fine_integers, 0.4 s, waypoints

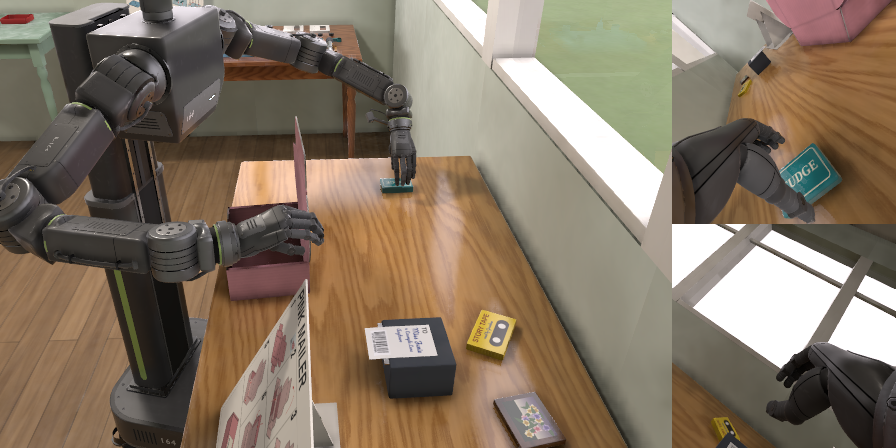R 481 -421 1059, 61 48 -64, 58 27 76, 26, tips 12 20 105, 18 58 106, 3 59 105, -10 59 102, -23 61 92. L 530 277 828, 0 0 -100, -30 95 0, 80, tips 13 7 104, 17 -85 105, 3 -86 105, -10 -86 102, -24 -85 87. Base. Camera 705 -1156 1567, -20 82 -53, 97 23 -1
48073,-42127,105945,12982,22359,11340,2596,1225,1994,10484,1796,5842,10576,347,5859,10546,-1045,5925,10180,-2290,6086,9212,52976,27736,82750,4758,-31045,17,7977,1251,700,10429,1740,-8518,10520,320,-8557,10542,-1037,-8583,10212,-2379,-8538,8719,0,0,0

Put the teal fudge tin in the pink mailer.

48097,-42115,105941,12977,22357,11344,2634,1171,1935,10395,1792,5771,10481,350,5899,10500,-1043,5928,10177,-2380,6017,9209,52976,27736,79350,4659,-31054,13,7976,1262,715,10466,1736,-8523,10518,402,-8588,10535,-1043,-8658,10261,-2378,-8561,8750,64,21,-1
